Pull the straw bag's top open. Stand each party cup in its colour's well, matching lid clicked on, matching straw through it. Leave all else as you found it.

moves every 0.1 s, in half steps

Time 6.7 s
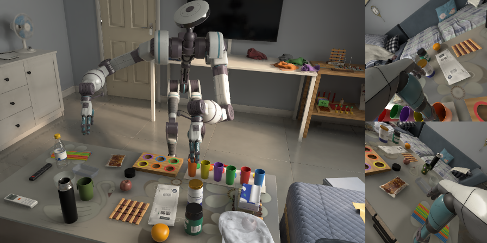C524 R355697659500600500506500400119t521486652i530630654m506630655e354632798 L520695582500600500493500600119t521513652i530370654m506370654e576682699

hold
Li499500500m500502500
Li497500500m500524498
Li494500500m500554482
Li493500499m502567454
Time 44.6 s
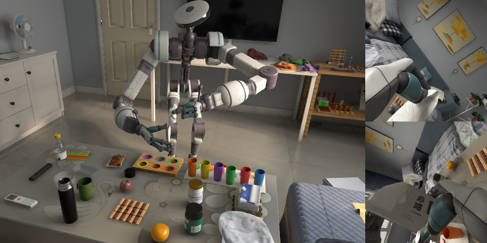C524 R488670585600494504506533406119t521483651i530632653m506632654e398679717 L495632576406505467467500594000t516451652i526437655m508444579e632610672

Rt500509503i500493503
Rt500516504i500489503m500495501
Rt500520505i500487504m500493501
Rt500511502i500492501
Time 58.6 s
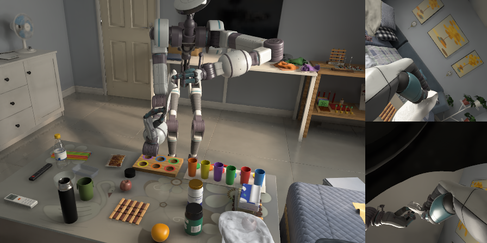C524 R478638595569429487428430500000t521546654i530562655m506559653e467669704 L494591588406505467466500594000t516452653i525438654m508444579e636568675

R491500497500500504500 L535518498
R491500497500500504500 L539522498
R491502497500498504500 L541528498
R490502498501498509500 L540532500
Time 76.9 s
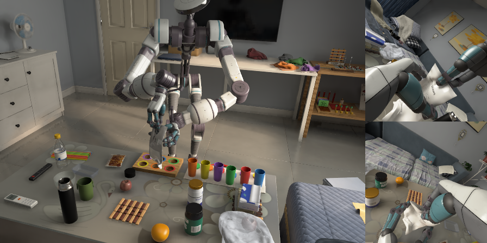C524 R472654582504600497448499415000t521547654i530563655m506560654e410642685 L474671580425507435434500575100t522502654i530383655m506381655e593636679

L504500500500512500500
L504500501500512500500m500501500
L504500501500514500500
L502500501500514500500t500499500e519482494
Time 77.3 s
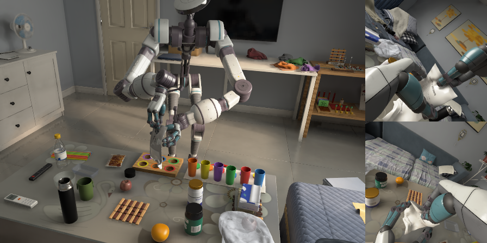C524 R472654582504600497448499415000t521547654i530563655m506560654e410642685 L475671580419507442442500581098t522501654i530383655m506382655e597634679

L503502499i500501500
Lt500502499m500501500
Li500499500
L500498500t500499500i500501500m500502500
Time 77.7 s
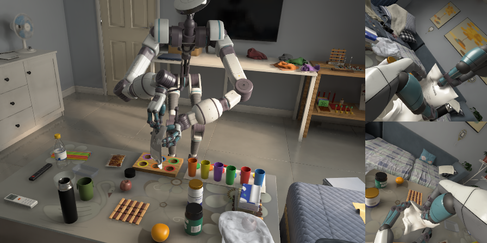C524 R472654582504600497448499415000t521547654i530563655m506560654e410642685 L475671580418507444444500583099t522503653i530383655m506383655e598633678

Li500502500
Lt500499500i500499500m500501500
Li500499500
Lt500498500i500501500m500501500
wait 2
Lt500498500i500501500m500501500
Lt500499500
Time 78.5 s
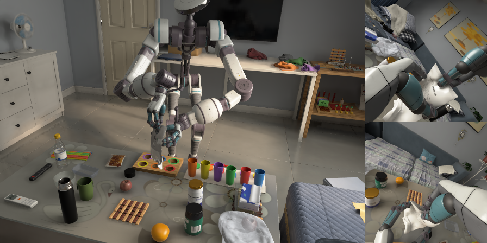C524 R472654582504600497448499415000t521547654i531563655m506560654e410642685 L475671580418507444444500583093t522498654i529385655m506385655e598633678

L500500500500502500500t500496500i500503500m500502500
L500500500500506500500t500493501i500505501m500504500
L501500498500508500500t500492501i500506501m500504500
L501500498500508500500t500493500i500505500m500504500
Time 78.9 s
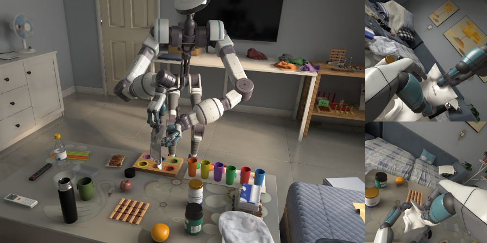C524 R472654582504600497448499415000t521547654i530563655m506560654e410642685 L475671580415507447447500585081t522491655i529391656m506389655e599632678

L501500498
Lt500497500i500502500m500503500
Lt500498500i500502500m500504500
Lt500500499
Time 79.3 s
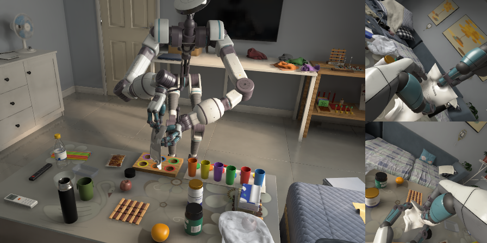C524 R472654582504600497448499415000t521547654i530563655m506560654e410642685 L475671580415507448448500586074t522488654i529394655m506393655e600632678

Lt500502499i500500499
Lt499504500i500498500m500498500
Lt499512501i500490501m500490501
L499500497t500518500i500483500m500482500
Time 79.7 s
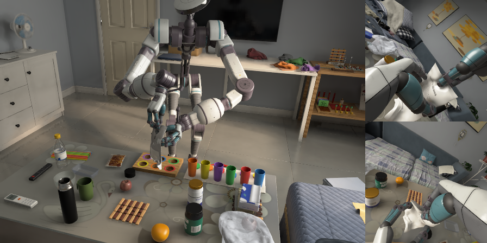C524 R472654582504600497448499415000t521547654i530563655m506560654e410642685 L475671580415507448448500586088t521496654i529387656m506387655e600632678

Lt500518498i500483499m500482499
L500500500t500512498i500489498m500488499
Li500495499
hold
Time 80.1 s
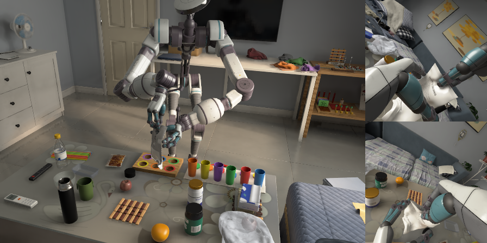C524 R472654582504600497448499415000t521547654i530563655m506560654e410642685 L475671580415507448448500586118t521511652i530373654m506372654e600632678

hold
hold
hold
hold
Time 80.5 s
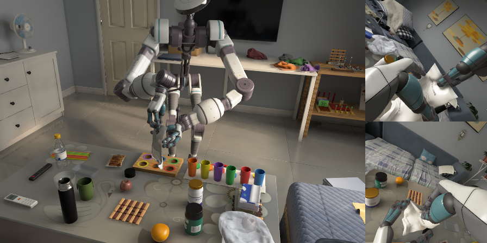C524 R472654582504600497448499415000t521547654i531563655m506560654e410642685 L474671580415507448448500586119t521512652i530373654m506372654e600632678

hold
hold
hold
hold
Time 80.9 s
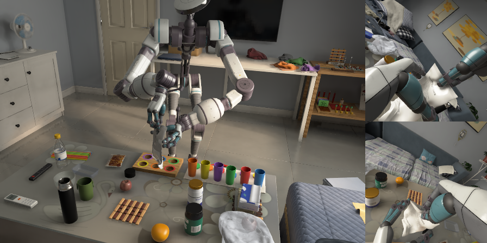C524 R472654582504600497448499415000t521547654i530563655m506560654e410642685 L474671580415507448448500586119t521512652i530373654m506372654e600632678

hold
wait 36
L499500497
hold
hold
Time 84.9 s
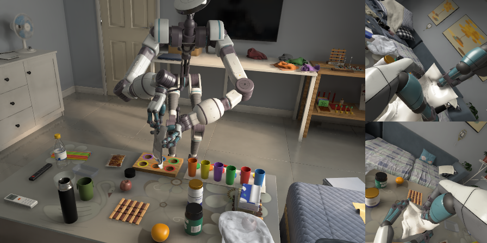C524 R472654582504600497448499415000t521547654i530563655m506560654e410642685 L474671580415507448448500586119t521512652i530373654m506372654e600632678

L501500498
hold
L499500497
hold
hold
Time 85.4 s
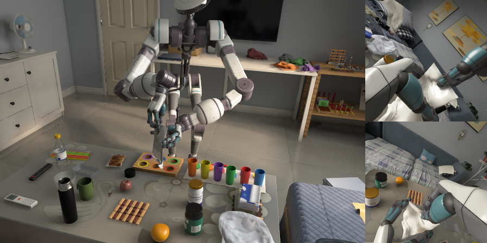C524 R472654582504600497448499415000t521547654i530563655m506560654e410642685 L474671579415507448448500586119t521512652i530373654m506372654e599632677

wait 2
L499500497t500493501i500505500m500504500
Li500506500m500505500
L496500499i500506500m500505500
L496500499t500499500i500501500m500501500
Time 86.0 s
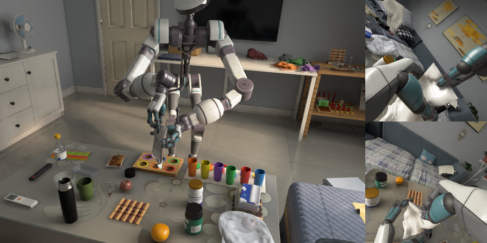C524 R472654582504600497448499415000t521547654i530563655m506560654e410642685 L474671579415507448448500586106t521505653i529379654m506377654e599632677

L496500499t500496501i500502501m500501500
L496500499i500502501m500501500
L496500499
L496500499
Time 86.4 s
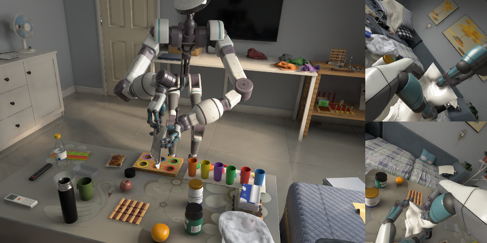C524 R472654582504600497448499415000t521547654i531563655m506560654e410642685 L473671578415507448448500586101t521501654i529381655m506378654e598632677

hold
hold
hold
L500500500500502500500
L499500497500504500500
